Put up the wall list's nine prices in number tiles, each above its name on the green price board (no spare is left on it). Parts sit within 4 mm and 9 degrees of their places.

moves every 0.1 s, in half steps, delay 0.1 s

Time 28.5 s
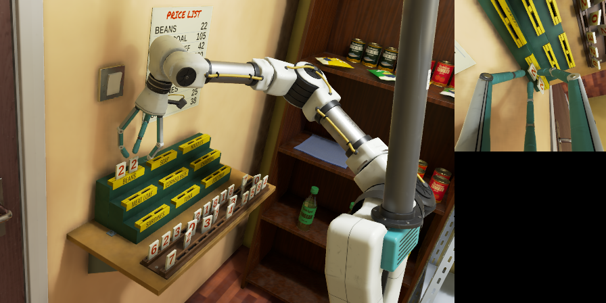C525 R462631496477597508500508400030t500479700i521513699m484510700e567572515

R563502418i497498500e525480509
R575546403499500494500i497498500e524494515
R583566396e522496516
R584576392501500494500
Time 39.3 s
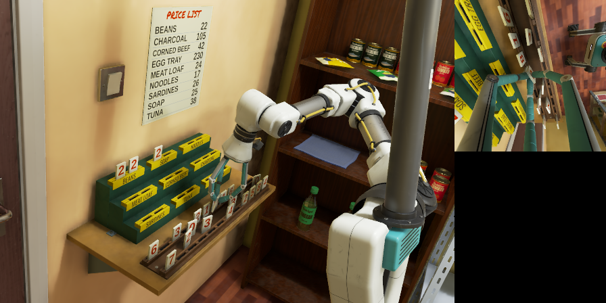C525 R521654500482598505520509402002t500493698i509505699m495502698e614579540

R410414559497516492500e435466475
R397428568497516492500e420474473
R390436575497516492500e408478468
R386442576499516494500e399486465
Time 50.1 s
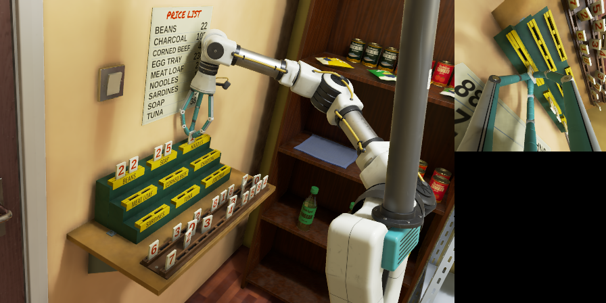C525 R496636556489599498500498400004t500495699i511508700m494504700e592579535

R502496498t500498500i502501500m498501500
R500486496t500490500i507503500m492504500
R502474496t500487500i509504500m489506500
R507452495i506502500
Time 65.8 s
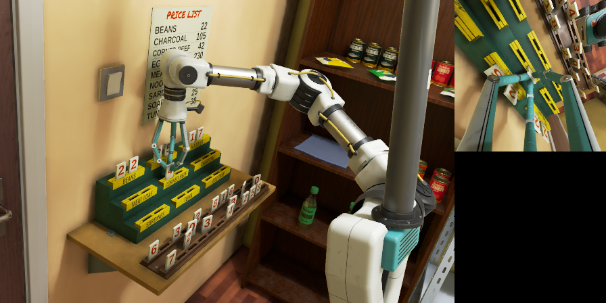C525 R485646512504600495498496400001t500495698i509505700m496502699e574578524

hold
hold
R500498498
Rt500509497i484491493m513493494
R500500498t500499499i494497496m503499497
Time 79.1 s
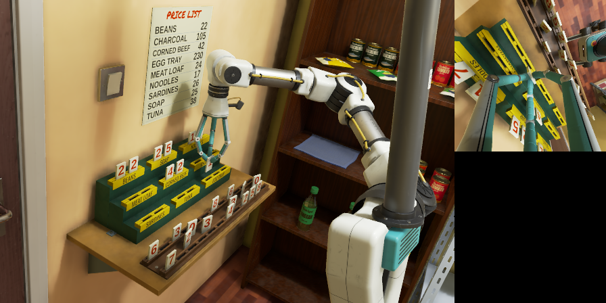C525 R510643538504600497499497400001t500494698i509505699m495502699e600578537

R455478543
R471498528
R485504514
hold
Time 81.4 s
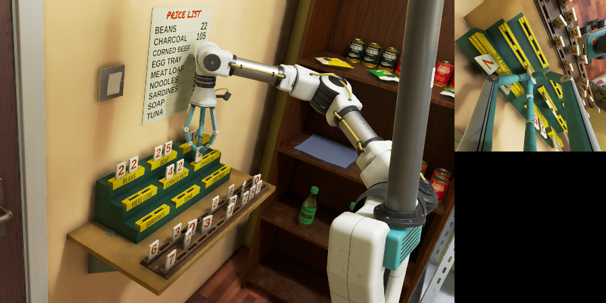C525 R504644544505600493499493400001t500494698i509505699m495502699e592580535

hold
hold
hold
R502498498
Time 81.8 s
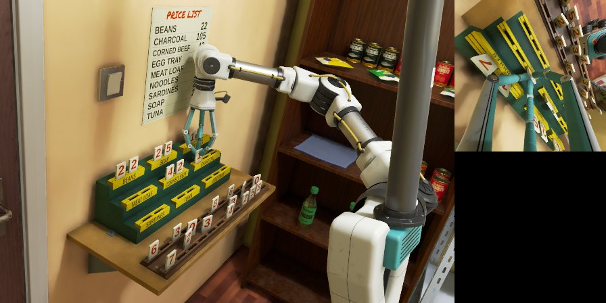C525 R504646544505600493499493400001t500494698i509505699m495502699e592581535

hold
Rt500510496i483491493
Rt500504498i489494495m508496496
R500500496t500494500i500500498m496503499
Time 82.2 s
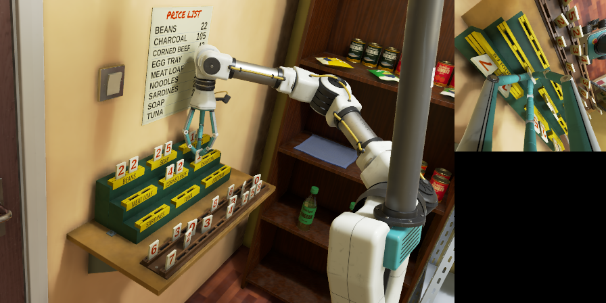C525 R504646544505600493499493400001t500494698i509505699m495502699e592581535

R500502496t500487502i508505501m488508501
Rt500486502i509506501m487509502
hold
R502494498t500498500i502502500m497502500
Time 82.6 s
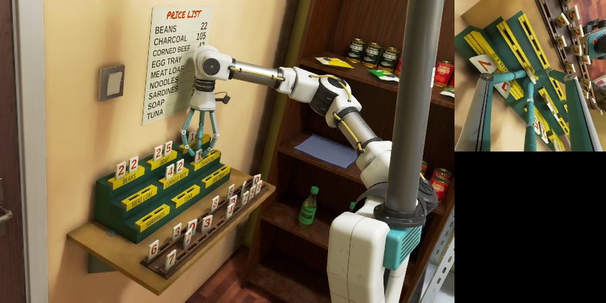C525 R504647544505600493499493400027t500480700i517510700m483510700e592581535

R502484498
R502472496
R501452490i500499500e493480491
R499438478e494470487
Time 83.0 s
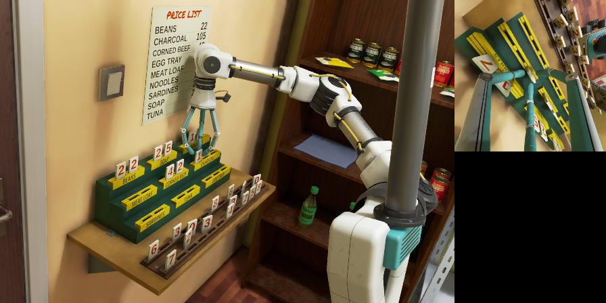C525 R504645544505600493499493400029t500479699i518511699m482511699e592581535

R502442445502502500500
R504456413502506502500
R506484380504508502500
R507508366504510502500e512484497
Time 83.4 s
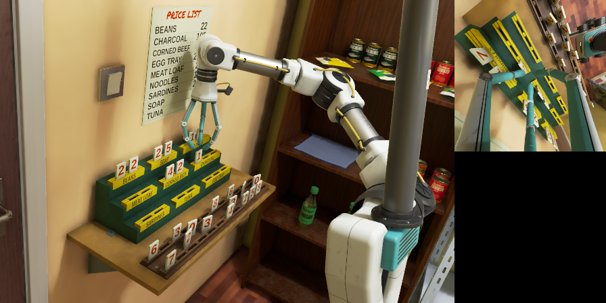C525 R504637536504600494498494400028t500479699i518510699m482511699e592576533

R506528358502510502500e504488498
R506536356502510502500e501488494
R507536354502510502500
R507538354502510502500
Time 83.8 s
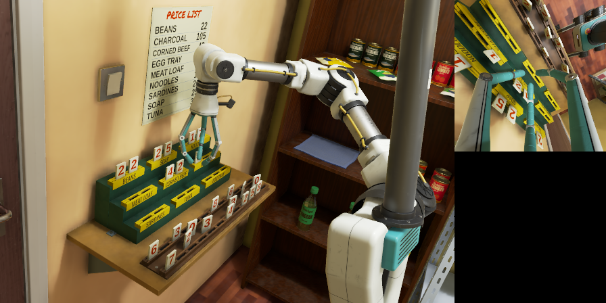C525 R505641516503600496493496400028t500479699i518510699m482511699e594573533

R506538356502510502500
R506540356502512504500e470488481
R506544360504512504500
R507552370504510502500
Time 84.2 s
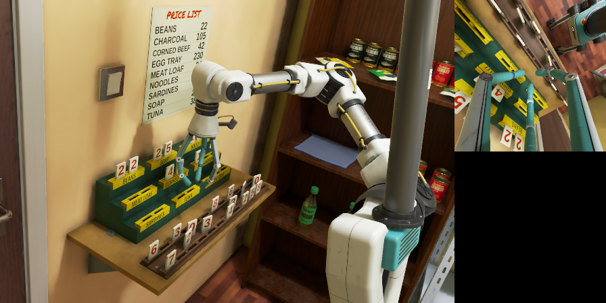C525 R506647494501600498487498401028t500479699i518510699m482511699e591571530

R506562397502508502500
R506568427
R503562457500504502500
R501550478e486516502
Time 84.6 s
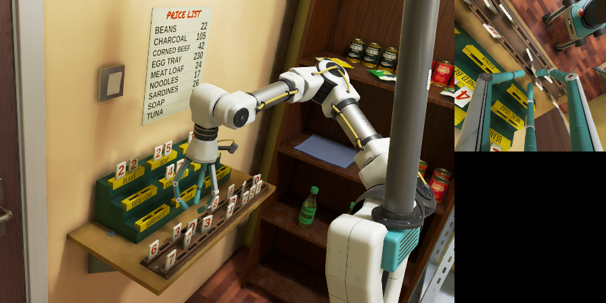C525 R507656479500600500483500401028t500479699i518510699m482511699e584570527

R501530488e492510503
hold
hold
hold
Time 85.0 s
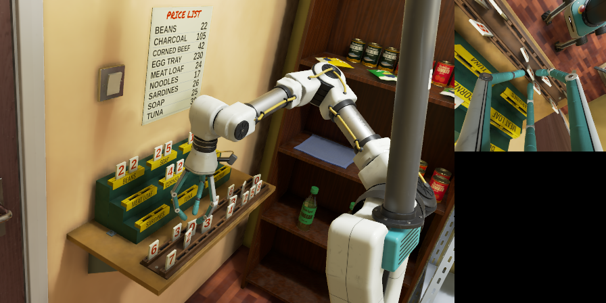C525 R507662477500600500482500402028t500479699i518510699m482511699e582572527

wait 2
R498512500500504500500t500505500i496498500m504498500
R496524502500508500500
R496530502t500505500i496498500m504498500
R496526500500506500500t500505500i496498500m504498500
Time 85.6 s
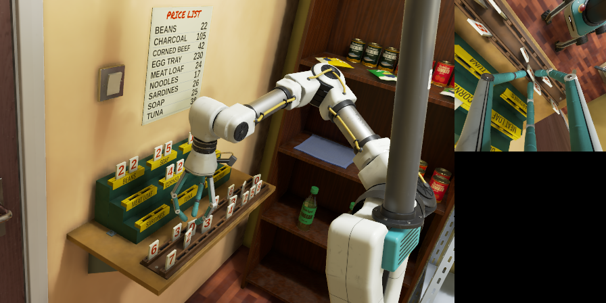C525 R507663478500600500481500402021t500484699i515508699m485509699e582573527

R500518498t500505500i496498500m504498500
Rt500505500i496498500m504497500
R500506498t500505500i496498500m504497500
R500502498t500505500i496498500m504497500
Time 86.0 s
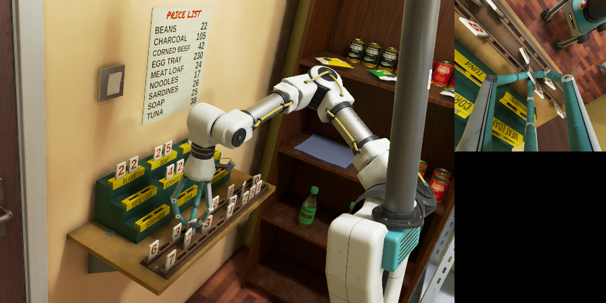C525 R506667478500600500478500402010t500490699i510506699m490506699e581575528

R500494498t500499500i500500499m504498500
R500480498t500499500m504498500
R500458504m505497500
R502436514t500503499i497499499m503499499e518474498
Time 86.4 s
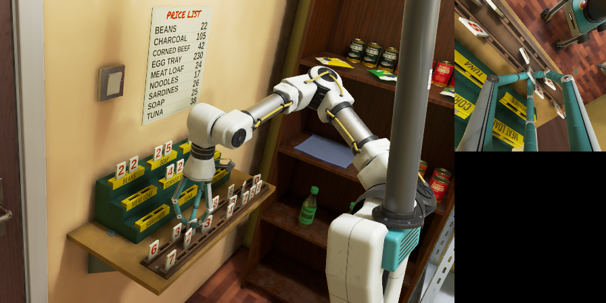C525 R506666478500600500478500402007t500491700i511506699m493504700e581575528

R503422542500496498500t500508497i490495497m508495496e531476505
R504416572500494498500t500512495i484491494m514492492e544482513
R506422604500490498500t500513495i482490493m516491492e553494522
R507430626500490498500i483491493e555502526
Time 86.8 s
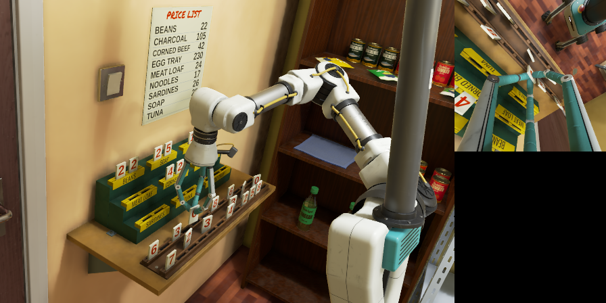C525 R506656483500600499479500402002t500494698i510505699m495502699e585571528

R508436636498488498500e553508526
R508438640498488498500e545510523
R508438640500488498500e538508518
R508440642500490498500e528510515
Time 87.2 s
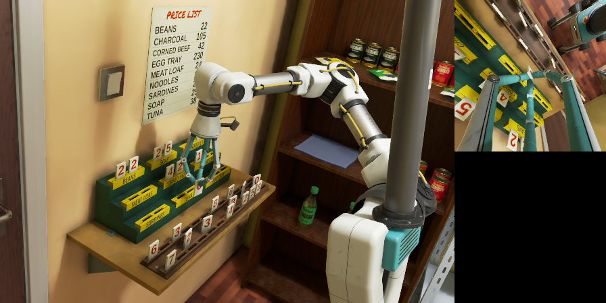C525 R507646503501600498485498401001t500495698i509505699m496502699e594571532

R508440642500490498500e521506510
R508440642500490498500
R510440642500488498500
R508444640502488498500
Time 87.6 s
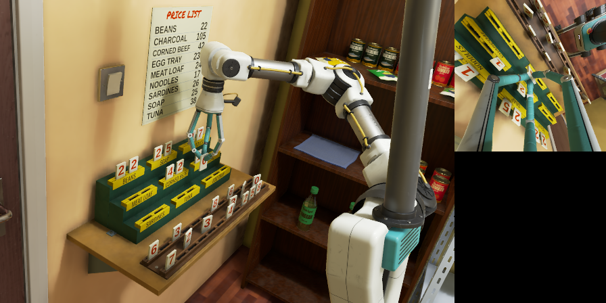C525 R508638525502600497491497400001t500495698i509505699m496502699e598572534

R508464638502488496500
R509488628500488498500e478520501
R507526596e485526506
R505556560
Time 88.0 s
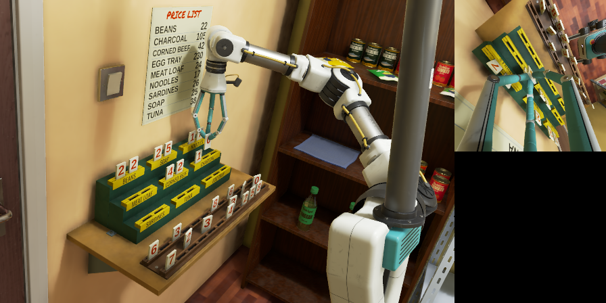C525 R509631546504600497497497400001t500495698i509505699m496502699e596574534

R503564528502498500500
R501554510
R500534500
hold
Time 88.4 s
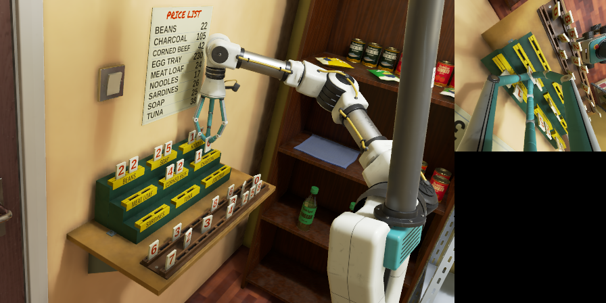C525 R510640554504600497499497400001t500495698i509505699m496502699e596578536

R502504496
hold
hold
hold
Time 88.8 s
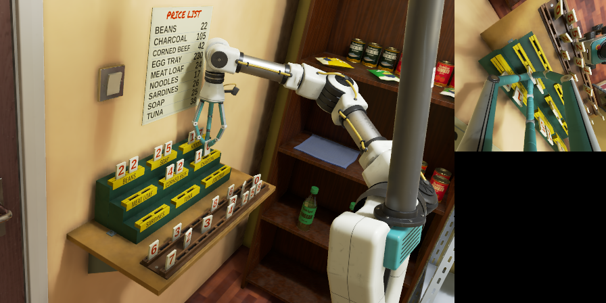C525 R510642554504600497499497400001t500495698i509505699m496502699e597579536

R502500498498500504500
R504504498497500508500
R504510498497500508500
R504516498
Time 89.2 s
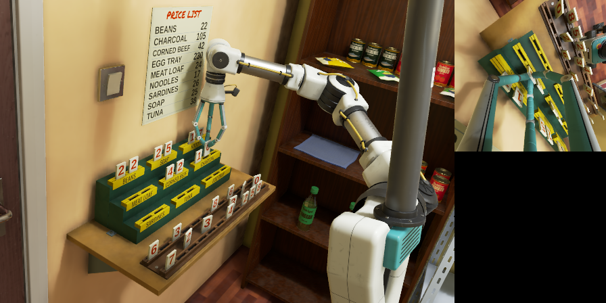C525 R510643554502600496499496400001t500495698i509505699m496502699e598580537

R502518496
R500516496
R500510496
hold
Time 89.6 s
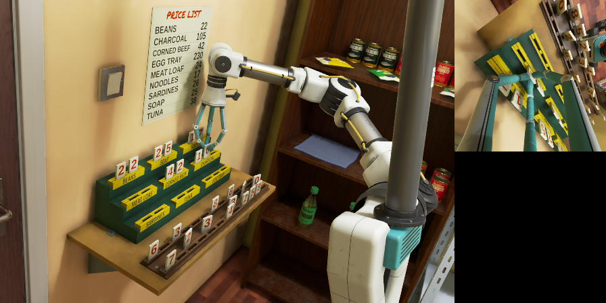C525 R510646554500600495499495400001t500495698i509505699m496502699e600581538

hold
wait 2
R502500498t500509496i486492494m513493494
Rt500499499i495497497m502499497
R500502498t500489501i505503500m491506500
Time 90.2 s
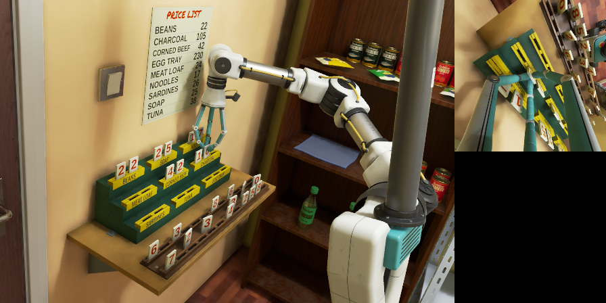C525 R510646554500600495499495400001t500494698i509505699m496502699e600582538

Rt500486502i508506501m487508501
Rt500486501i509506501m487509502
R500494496t500495500i505503501m494504501
R502484496i501501500
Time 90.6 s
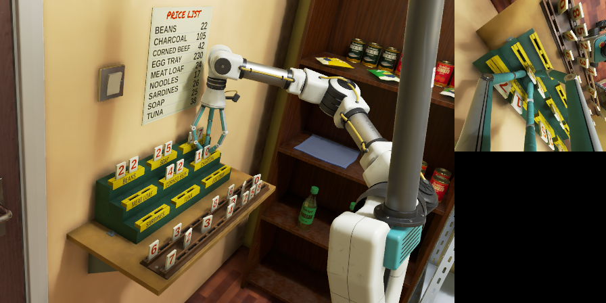C525 R510647554500600495499495400026t500480699i517510699m483509699e600582538

R502470496
R504448496e499480492
R511432493e503474492
R538438480e534472500
